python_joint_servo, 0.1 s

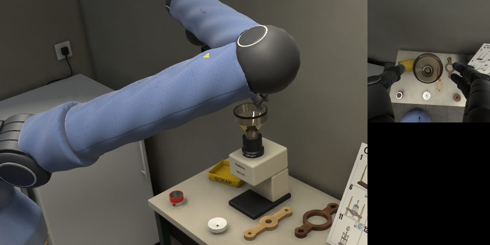R joints 21 111 -5 128 -83 -5 -103, 541 -678 397, 38 -35 -86, -67 -74 0, 113, tips 0 -69 177, 15 67 178, -15 67 178. Torso joints 668. Camera -823 -811 1008, 87 21 -45, 17 -98 -12
arm.servo_j([0.362, 1.937, -0.087, 2.242, -1.456, -0.083, -1.794])
arm.gripper.move(0.113)
arm.move_thumb(0.000, -0.069, 0.177)
arm.move_index(0.015, 0.067, 0.178)
arm.move_middle(-0.015, 0.067, 0.178)
torso.move(0.668)

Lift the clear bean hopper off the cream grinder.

arm.servo_j([0.305, 1.956, -0.089, 2.241, -1.402, -0.092, -1.771])
arm.move_index(0.015, 0.066, 0.178)
arm.move_middle(-0.015, 0.066, 0.178)
torso.move(0.667)
